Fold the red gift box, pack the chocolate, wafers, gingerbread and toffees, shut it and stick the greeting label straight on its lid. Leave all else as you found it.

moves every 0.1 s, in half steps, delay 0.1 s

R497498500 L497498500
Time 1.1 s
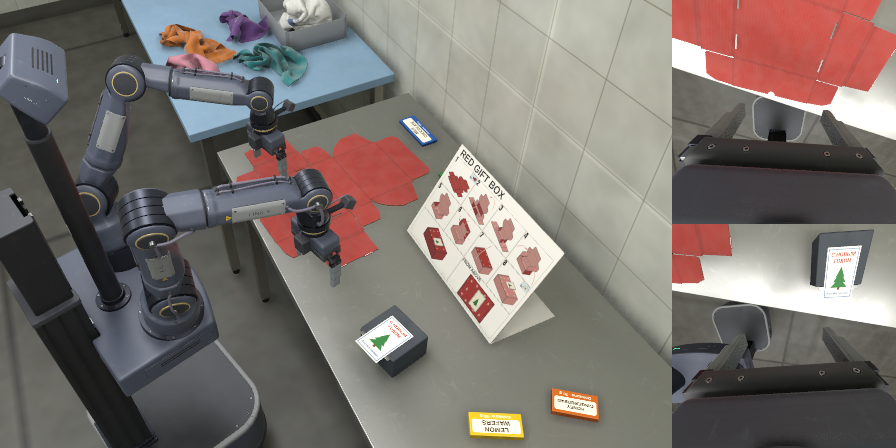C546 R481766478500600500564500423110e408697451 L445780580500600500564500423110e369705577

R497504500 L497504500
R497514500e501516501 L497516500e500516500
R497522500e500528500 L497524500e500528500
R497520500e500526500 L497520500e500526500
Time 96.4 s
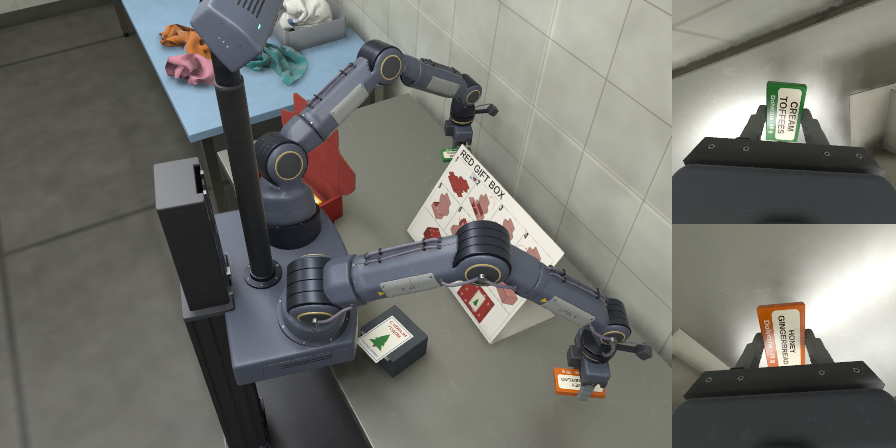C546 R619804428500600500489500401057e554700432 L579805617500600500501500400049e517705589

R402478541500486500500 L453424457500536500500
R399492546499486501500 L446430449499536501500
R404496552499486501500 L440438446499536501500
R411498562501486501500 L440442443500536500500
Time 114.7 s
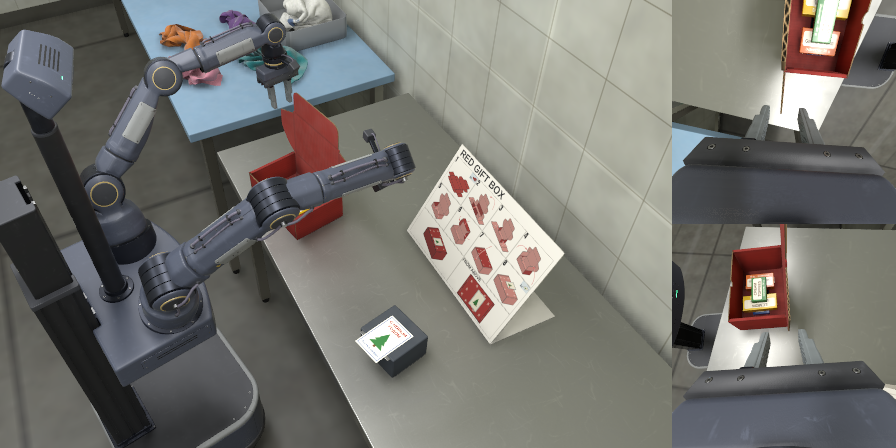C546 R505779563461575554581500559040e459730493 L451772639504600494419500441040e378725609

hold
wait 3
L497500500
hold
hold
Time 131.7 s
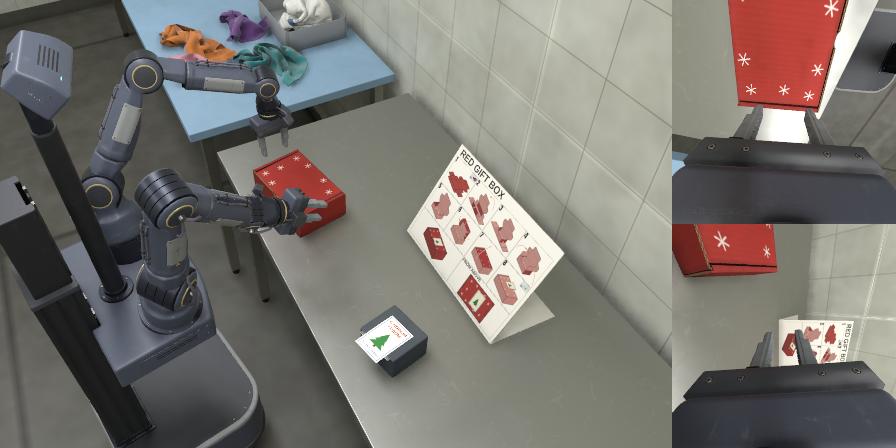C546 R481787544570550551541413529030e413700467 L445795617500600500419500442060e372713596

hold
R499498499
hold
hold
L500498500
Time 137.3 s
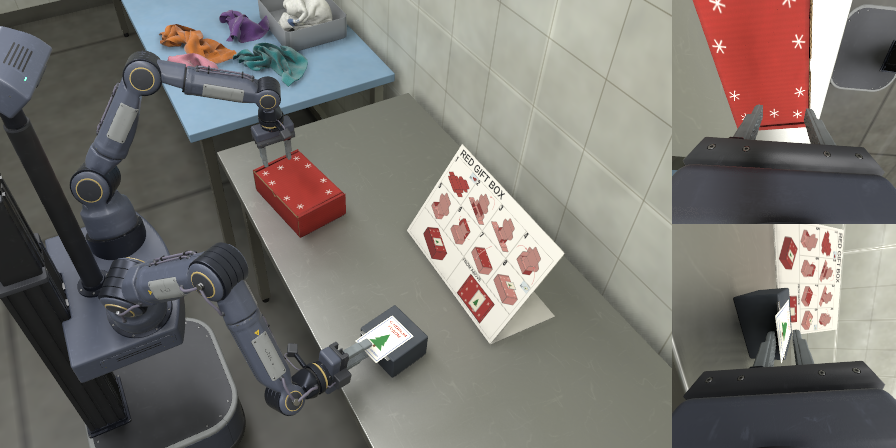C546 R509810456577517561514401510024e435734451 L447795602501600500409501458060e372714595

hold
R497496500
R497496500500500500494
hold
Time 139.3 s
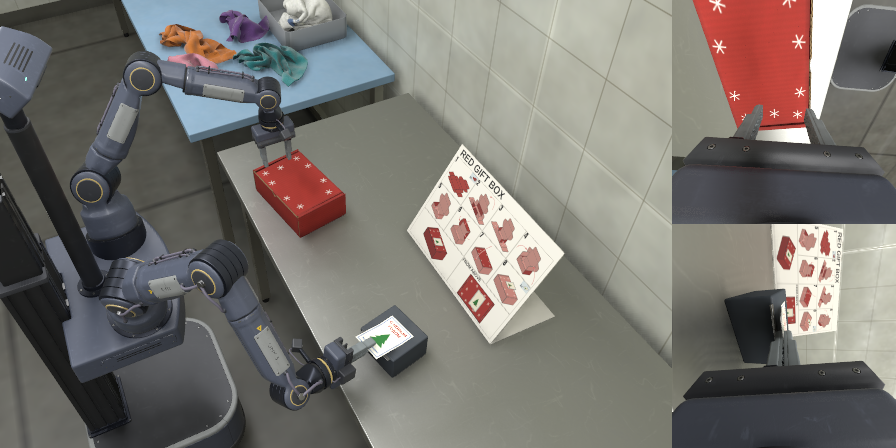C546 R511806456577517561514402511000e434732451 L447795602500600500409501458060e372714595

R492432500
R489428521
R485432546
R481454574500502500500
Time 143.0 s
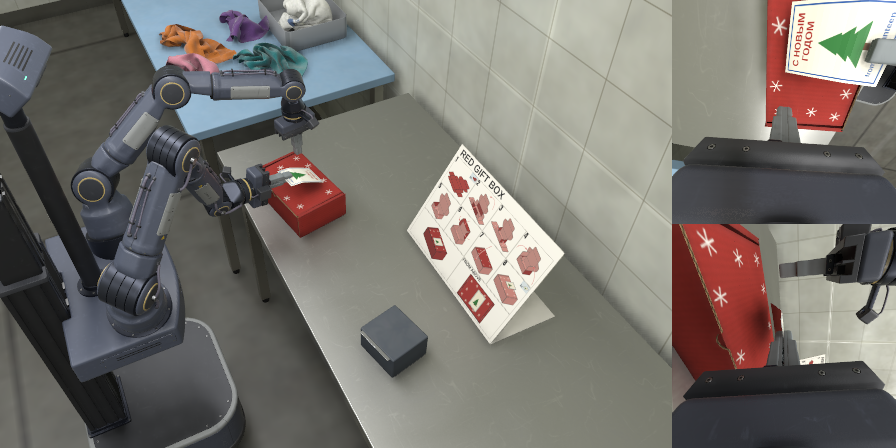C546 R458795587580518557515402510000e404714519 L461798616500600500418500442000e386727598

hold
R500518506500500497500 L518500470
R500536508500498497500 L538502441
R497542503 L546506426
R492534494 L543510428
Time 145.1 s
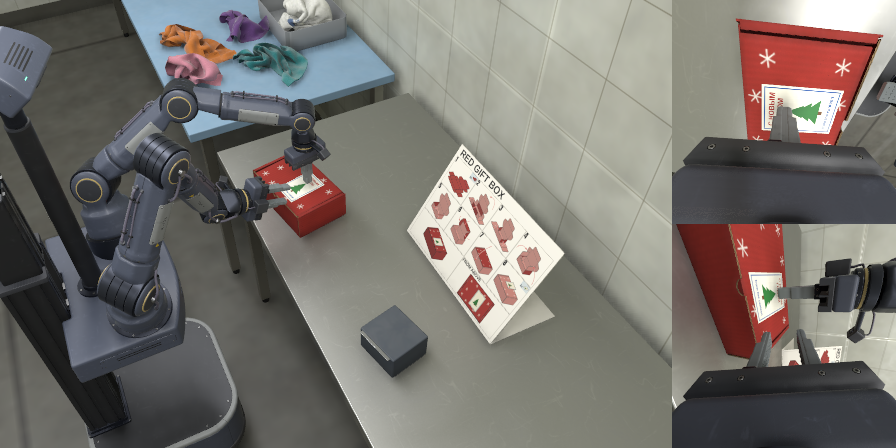C546 R457796568575539554531408523037e402705499 L467808593500600500418500442000e391729589

R558480450480500526500 L497512500
R544484463486500521500
R539488465486500518508
R537488466488500516500 L499504501
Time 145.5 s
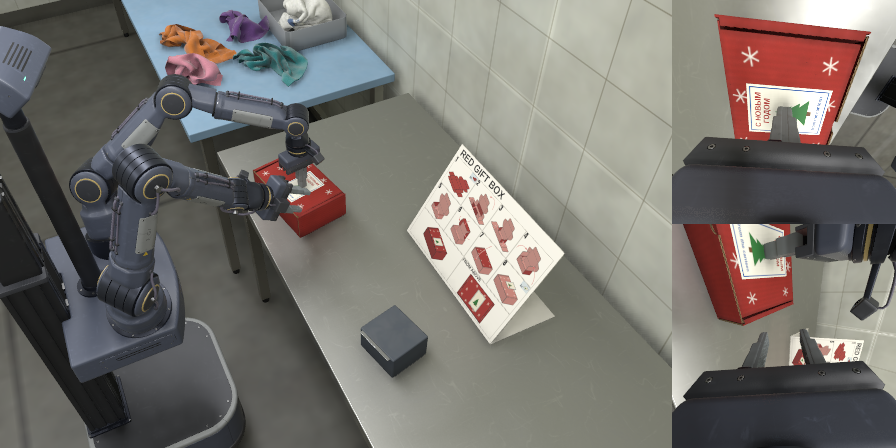C546 R471792556565560546549420535051e394701489 L465809592500600500418500442000e390727588

R532486473489500515500 L497498500
R532486473491500514500 L496492498
R533484470489500512508 L494486497
R545484457486502518500 L477488483
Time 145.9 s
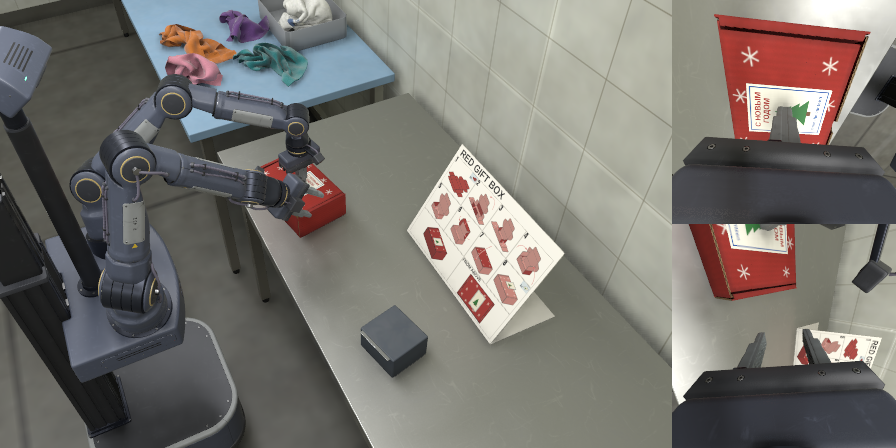C546 R477789551558569542556428541052e387701499 L465809592500600500418500442000e390727588

R555482450483502523500 L452498465
R543486458485502519500 L453508467
R518492478 L477516483
R502498496 L494514497
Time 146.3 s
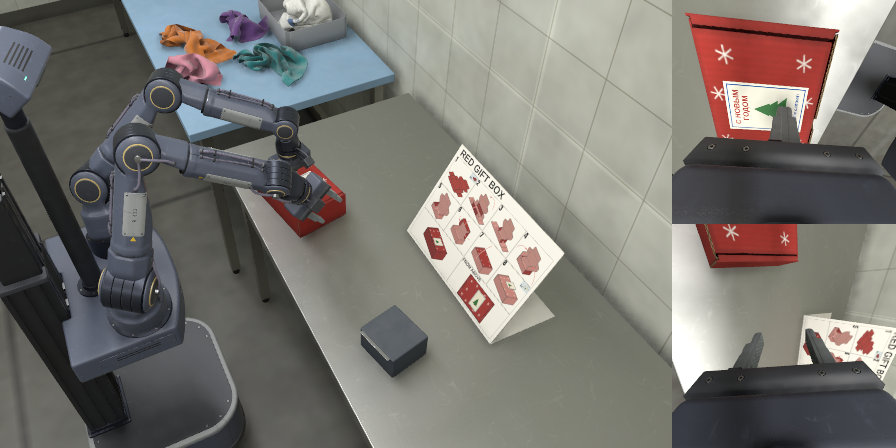C546 R487786542547581534566442547060e389705510 L457809586500600500418500442000e384721587

R499500499500500500500 L497506500
hold
hold
R499498501
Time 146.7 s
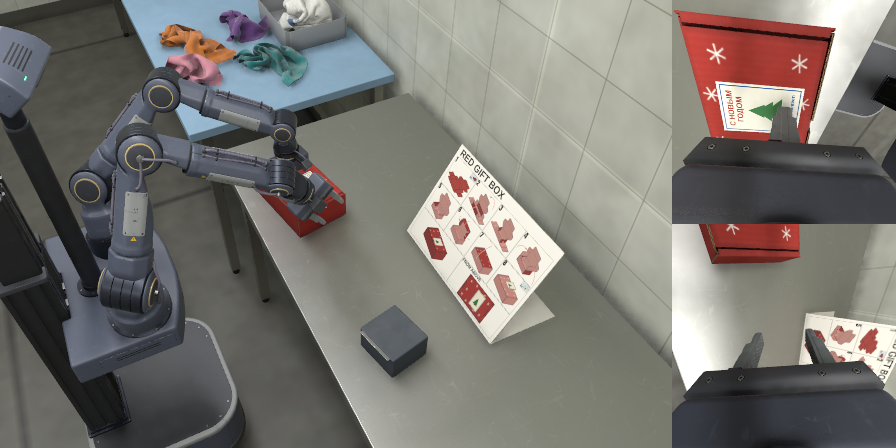C546 R488786542547582533566442547060e390705510 L457809586500600500418500442000e384721587

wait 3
R497498500
Re498502510
R497498500
hold
hold
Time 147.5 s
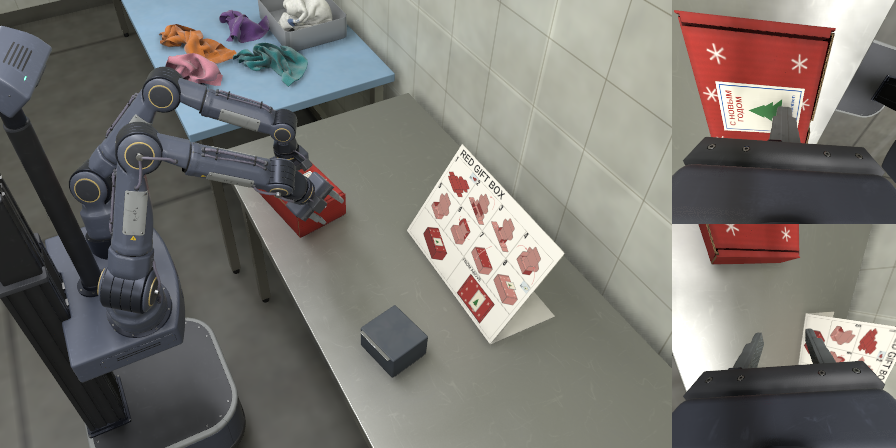C546 R487786542547582533566442547060e389705511 L457809586500600500418500442000e384721587

L497462503500500500512
L493420507500500500524
L476406524
L457426547500500500536
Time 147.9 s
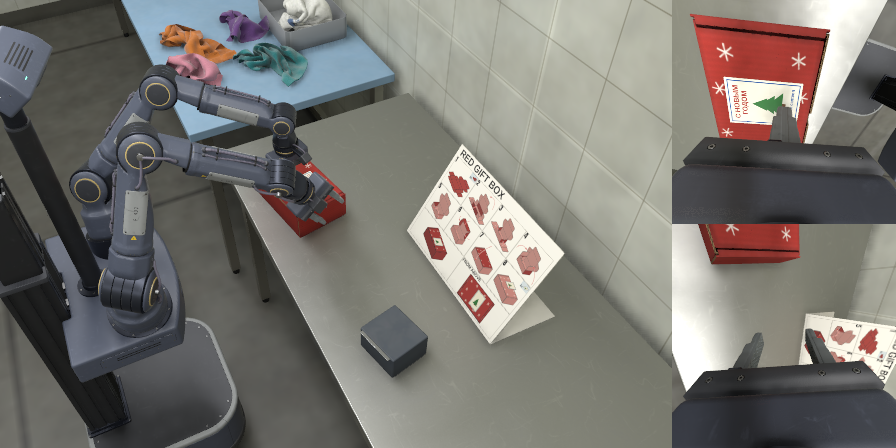C546 R488786542547582533566442547060e389705511 L456799587500600500418500442000e379717588

L441452569
L434472576499500501533e445472528
L430482580
L430484580500500500516
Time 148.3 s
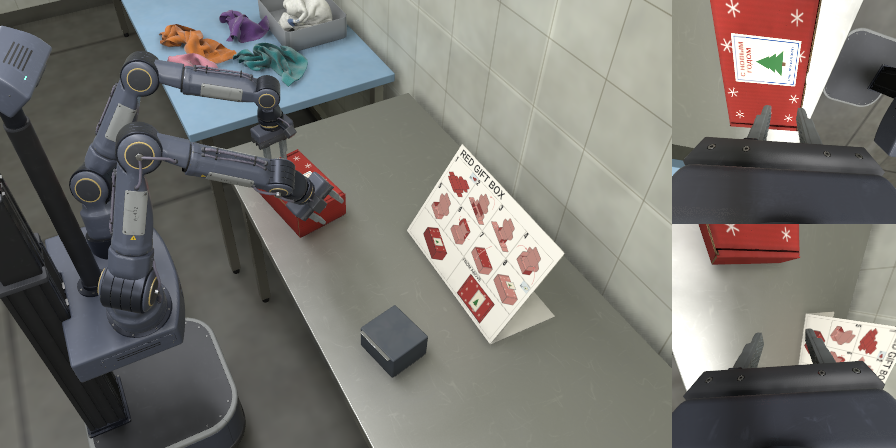C546 R487786542547582533566442547060e389705511 L446790600500600500418500442044e370711593

L430486580
L431486576
L458490546
L485496516
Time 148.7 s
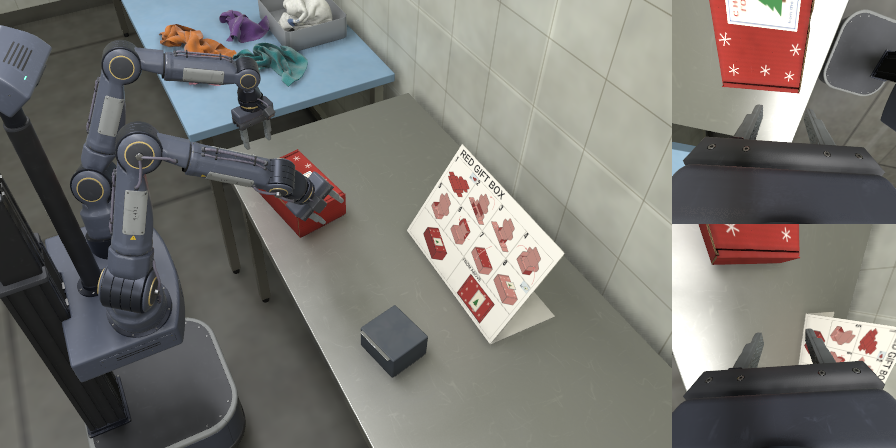C546 R487786542547582533566442547060e389705511 L431787617501600500418500442060e357707599

hold
hold
hold
hold
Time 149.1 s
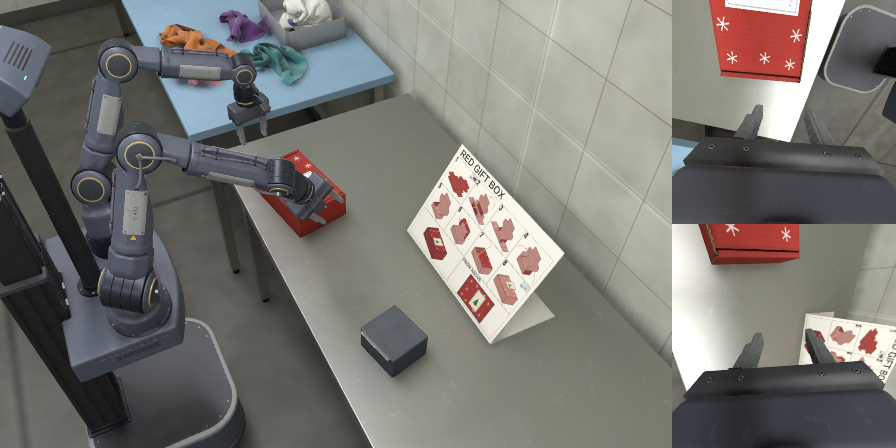C546 R487786542547582533566442547060e389705511 L430787619500600500418500442060e356707600

hold
L499498496
hold
hold
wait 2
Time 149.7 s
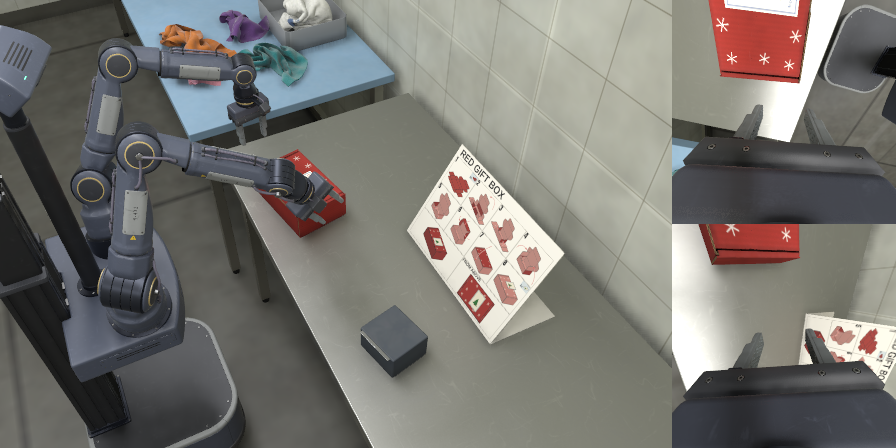C546 R487786542547582533566442547060e389705511 L430787619500600500418500442060e356707600

hold
hold
hold
hold
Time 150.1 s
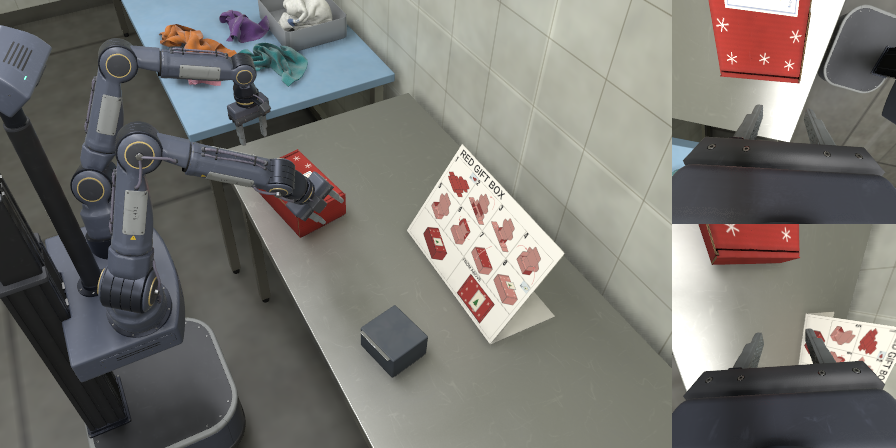C546 R487786542547582533566442547060e389705511 L430787619500600500418500442060e356707600

hold
hold
hold
hold
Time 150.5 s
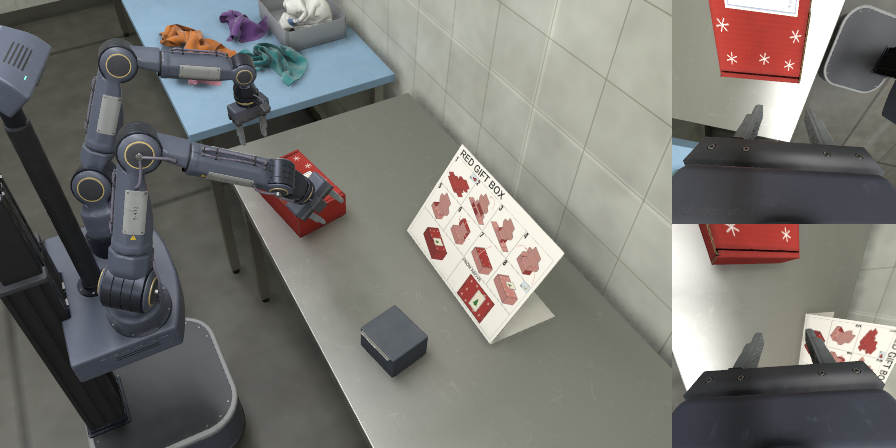C546 R487786542547582533566442547060e389705511 L430787619500600500418500442060e356707600

done
